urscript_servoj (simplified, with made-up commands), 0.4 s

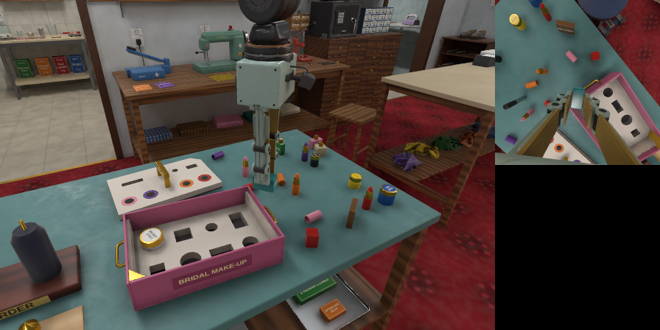R joints -34 49 99 0 32 -7, 701 443 140, 0 0 -100, -65 76 0, 28. Torso joints 235. Camera 228 739 478, 76 -41 -50, -47 -88 0
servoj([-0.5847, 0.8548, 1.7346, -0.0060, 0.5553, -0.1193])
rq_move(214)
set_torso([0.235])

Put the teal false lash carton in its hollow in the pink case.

servoj([-0.6109, 0.8656, 1.7018, 0.0018, 0.5700, 0.2087])
rq_move(225)
